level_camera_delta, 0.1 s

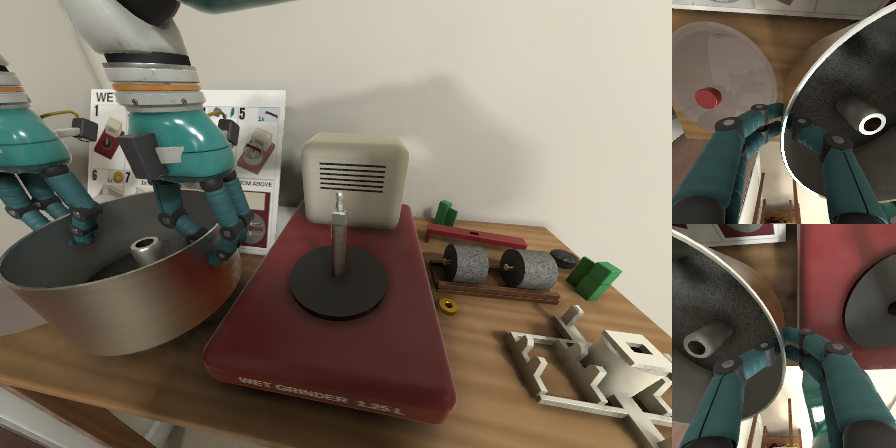R -142 164 210, -1 100 0, 99 1 -17, 0, tips 0 -7 145, 12 5 145, -12 5 145. L -336 166 241, -1 100 -1, 99 0 -17, 0, tips 0 6 145, 12 -6 146, -12 -6 146. Base. Head -2 32. Camera 275, 0 53 85, 100 0 0

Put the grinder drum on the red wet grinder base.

R501451500500500500500t500530480i500477487m500477487 L500452500500500500500t500469478i500523487m500522487 B500500500
